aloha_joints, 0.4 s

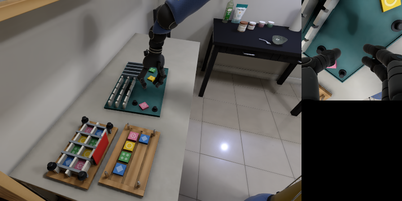R joints 30 131 -94 94 -25 31 -83, 47 -1035 83, 9 -4 -99, -90 41 -10, 47, tips 0 -35 177, 15 34 178, -15 34 178. Torso joints 623. Base. Camera 598 -643 623, -58 -41 -70, -60 80 3
[0.519, 2.284, -1.643, 1.637, -0.430, 0.536, -1.443, 0.31, 0.000, -0.035, 0.177, 0.015, 0.034, 0.178, -0.015, 0.034, 0.178, 0.623, 0.000, 0.000, 0.000]

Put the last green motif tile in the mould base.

[0.487, 2.228, -1.776, 1.460, -0.330, 0.675, -1.719, 0.30, 0.000, -0.036, 0.177, 0.015, 0.033, 0.178, -0.015, 0.034, 0.178, 0.622, 0.000, 0.000, 0.000]
